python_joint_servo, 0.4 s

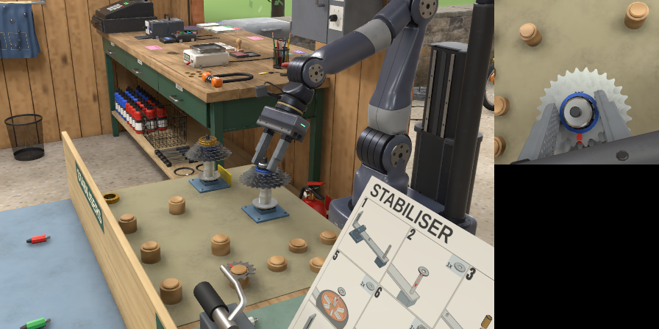R joints -4 -3 111 8 40 -14, 441 46 1005, 54 12 -83, 23 -97 0, 41. Torso joints 403. Base. Camera 987 1044 1457, -42 -83 -37, -89 45 -1
arm.servo_j([-0.069, -0.056, 1.931, 0.138, 0.691, -0.239])
arm.gripper.move(0.041)
torso.move(0.403)
base.move(0.000, 0.000, 0.000)

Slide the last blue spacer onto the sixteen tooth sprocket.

arm.servo_j([-0.068, -0.057, 1.933, 0.138, 0.691, -0.240])
arm.gripper.move(0.056)
